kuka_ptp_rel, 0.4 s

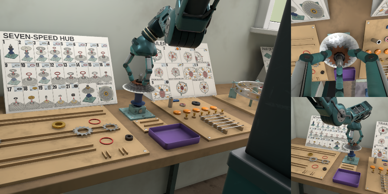R joints 27 36 66 39 -93 105, 563 -165 137, 0 0 -100, -59 -81 0, 51, tips 0 -33 152, 30 17 152, -30 17 152. Torso joints 776. Base. Camera -198 317 367, 79 -53 -32, -52 -84 11

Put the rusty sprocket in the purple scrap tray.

PTP_REL {A1 0.02, A2 0.98, A3 5.11, A4 0.41, A5 -4.70, A6 3.90}
GRIP(36.2)
